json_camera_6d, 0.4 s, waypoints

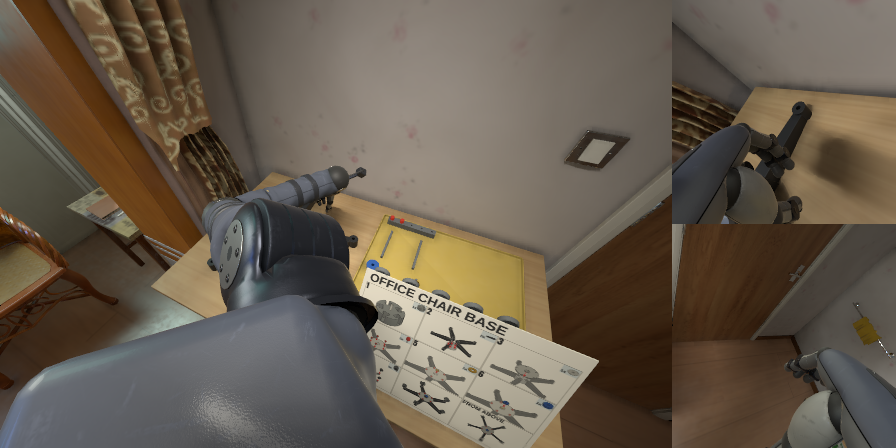R 490 341 13, 0 67 74, 95 -23 21, 96, tips 15 -12 123, 21 106 124, 4 106 125, -13 107 122, -28 104 102. L -41 -68 909, -1 67 74, 51 64 -57, 28, tips 15 -25 124, 24 -68 125, 6 -68 125, -10 -41 65, -21 -40 59. Base. Head 72 48. Camera 736, 0 -67 -74
{"right": {"position": [0.490, 0.341, 0.013], "rotation": [-0.315, -0.705, 0.635, 0.949, -0.235, 0.210], "gripper": 0.096, "thumb": [0.015, -0.012, 0.123], "index": [0.021, 0.106, 0.124], "middle": [0.004, 0.106, 0.125], "ring": [-0.013, 0.107, 0.122], "little": [-0.028, 0.104, 0.102]}, "left": {"position": [-0.041, -0.068, 0.909], "rotation": [0.860, -0.373, 0.348, 0.510, 0.641, -0.573], "gripper": 0.028, "thumb": [0.015, -0.025, 0.124], "index": [0.024, -0.068, 0.125], "middle": [0.006, -0.068, 0.125], "ring": [-0.010, -0.041, 0.065], "little": [-0.021, -0.040, 0.059]}, "base": [0.000, 0.000, 0.000], "head": [1.250, 0.838]}

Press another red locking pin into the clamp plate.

{"right": {"position": [0.489, 0.341, 0.013], "rotation": [-0.315, -0.706, 0.635, 0.949, -0.235, 0.211], "gripper": 0.096, "thumb": [0.015, -0.012, 0.123], "index": [0.021, 0.106, 0.124], "middle": [0.004, 0.106, 0.125], "ring": [-0.013, 0.107, 0.122], "little": [-0.028, 0.104, 0.102]}, "left": {"position": [0.108, -0.064, 0.905], "rotation": [0.908, -0.308, 0.284, 0.419, 0.677, -0.605], "gripper": 0.028, "thumb": [0.015, -0.025, 0.124], "index": [0.025, -0.068, 0.126], "middle": [0.006, -0.069, 0.125], "ring": [-0.010, -0.040, 0.066], "little": [-0.021, -0.039, 0.060]}, "base": [0.000, 0.000, 0.000], "head": [1.250, 0.838]}
